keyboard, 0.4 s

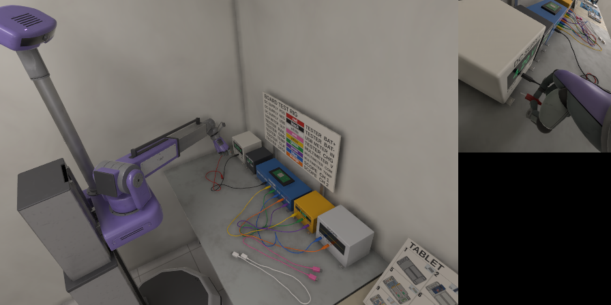R -134 1061 1505, 13 94 30, 47 21 -86, 0, tips 18 38 105, 19 56 103, 7 33 70, -8 29 64, -17 31 57. Base. Camera 1098, -7 57 82, 99 12 0

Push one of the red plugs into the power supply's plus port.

> d2 f4 w1 thumb 0 0 -2 index 0 0 1 ring 0 1 -2
